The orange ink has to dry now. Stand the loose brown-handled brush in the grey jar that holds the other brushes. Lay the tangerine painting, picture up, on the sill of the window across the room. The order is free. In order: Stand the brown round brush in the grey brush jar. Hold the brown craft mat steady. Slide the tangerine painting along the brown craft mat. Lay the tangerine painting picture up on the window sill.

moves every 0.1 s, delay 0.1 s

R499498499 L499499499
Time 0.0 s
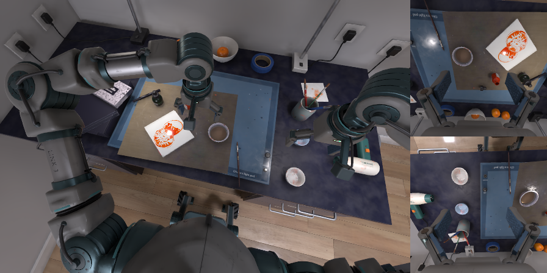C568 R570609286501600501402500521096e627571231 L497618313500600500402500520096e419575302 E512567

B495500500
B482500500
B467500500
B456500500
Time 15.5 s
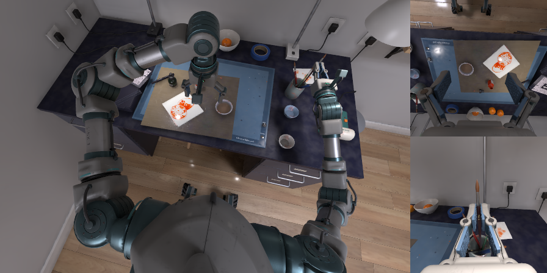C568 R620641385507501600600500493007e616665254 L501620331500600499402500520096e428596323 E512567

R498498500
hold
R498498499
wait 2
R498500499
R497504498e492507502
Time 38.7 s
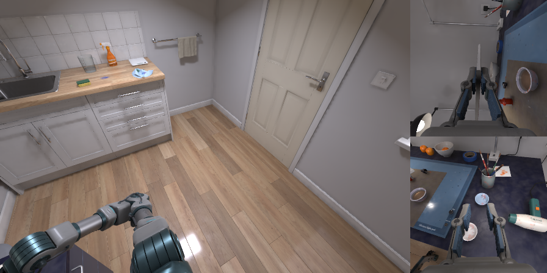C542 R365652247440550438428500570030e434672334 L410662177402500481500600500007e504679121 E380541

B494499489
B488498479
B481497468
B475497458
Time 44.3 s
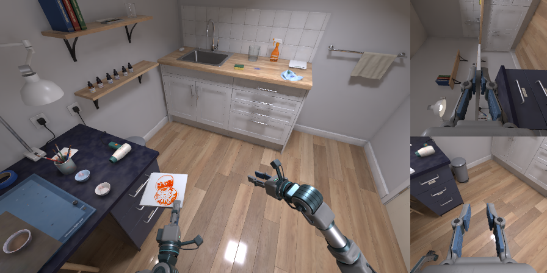C542 R554652357453550573584500555030e626672269 L476662329503500600500600500007e402679250 E483541

B489484458
B486482450
B484480443
B483477436
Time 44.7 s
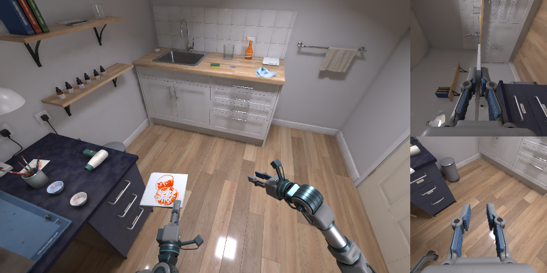C542 R554652356453550573584500555030e627672267 L476662329503500600500600500007e403679251 E483541

B481476431
B479474427
B478473423
B478472421
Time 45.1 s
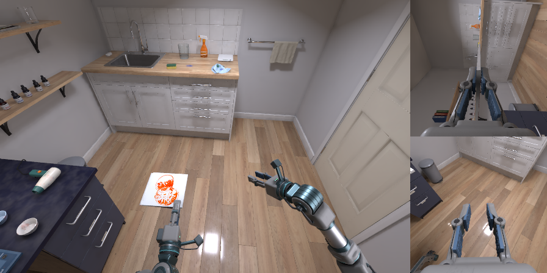C542 R554652356453550572584500555030e627672266 L475662329503500600500600500007e404679251 E483541

B478472420
B478472420
B478473422
B479473425
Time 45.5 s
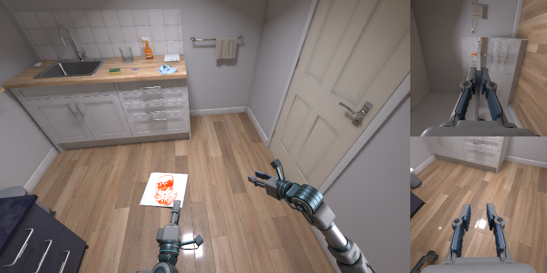C542 R553652356452550572584501555030e626672266 L475662328503501600500600499007e402679251 E483541

B480474428
B481476433
B483479438
B485481445
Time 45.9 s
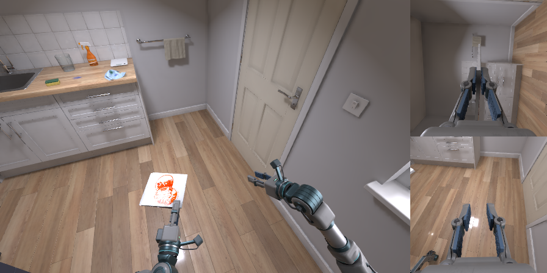C542 R552652356452550572584501555030e624672267 L474662328503500600500600500007e401679250 E483541

B487483453
B490486462
B493489471
B495493480
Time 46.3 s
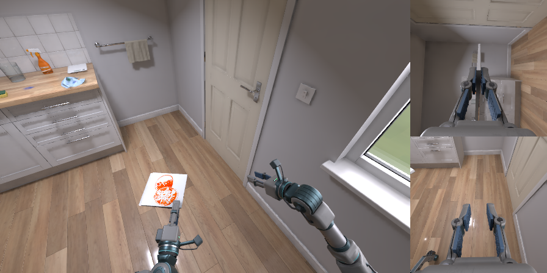C542 R552652356452550572584500555030e622672269 L474662329503500600500600500007e399679249 E483541

B497496489
B499498494
B502496491
B504492482
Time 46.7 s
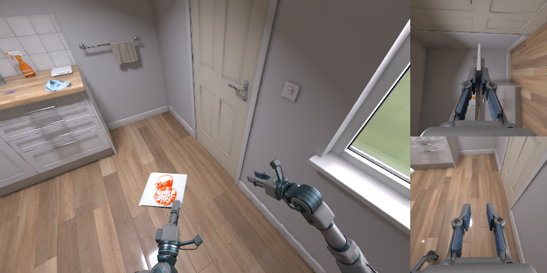C542 R552652356453550572584500555030e623672270 L474662329503500600500600500007e399679249 E483541

B505486472
B506481462
B508477453
B509474445
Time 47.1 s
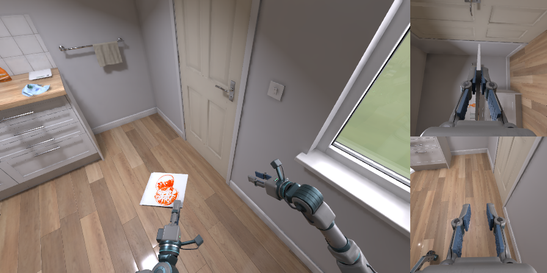C542 R554652357453550573584500555030e627673269 L476662329503500600500600500007e404679253 E483541

B509472437
B510469432
B511467427
B511465423
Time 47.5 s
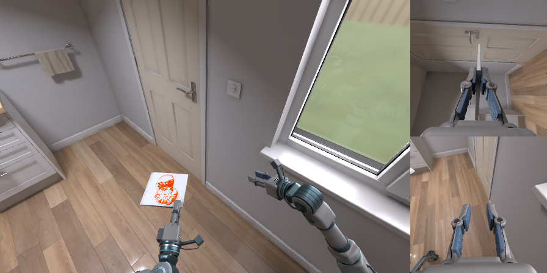C542 R554652357453550573584500555030e627673268 L476662329503500600500600500007e404679254 E483541

B511464422
B511463421
B511463421
B511464423
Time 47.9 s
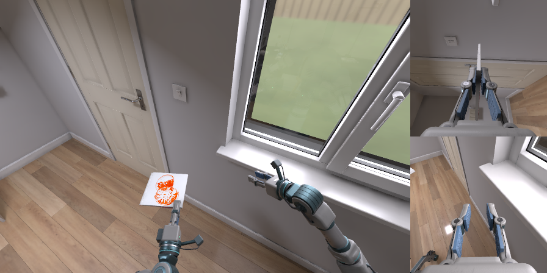C542 R554652356453550572584500555030e627672268 L475662329503500600500600500007e404679253 E483541

B511466427
B510468431
B509471436
B508474444
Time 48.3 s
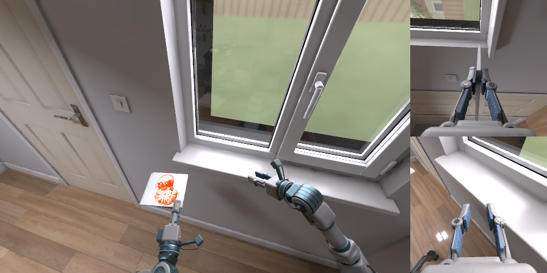C542 R553652356452550572584501555030e625672268 L475662328503501600500600499007e402679252 E483541

B507478452
B506482460
B505486470
B504490479
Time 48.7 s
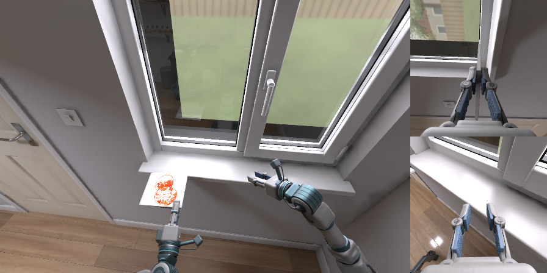C542 R552652356452550572584501555030e622672269 L474662328503501600500600499007e399679249 E483541

B502495489
hold
hold
hold
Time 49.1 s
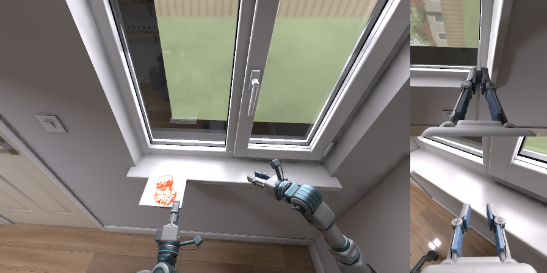C542 R552652356452550572584500555030e622672270 L474662328503500600500600500007e398679248 E483541

hold
hold
hold
hold
